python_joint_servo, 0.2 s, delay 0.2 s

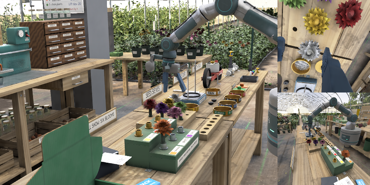R joints 33 53 74 1 48 78, 618 -375 163, 8 -3 -100, 92 -37 9, 90. Torso joints 271. Base. Camera 642 1566 613, 6 -97 -23, -100 -6 -3
arm.servo_j([0.575, 0.927, 1.293, 0.026, 0.830, 1.362])
arm.gripper.move(0.090)
torso.move(0.271)
base.move(0.000, 0.000, 0.000)

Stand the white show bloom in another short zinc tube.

arm.servo_j([0.610, 0.959, 1.234, 0.024, 0.852, 1.329])
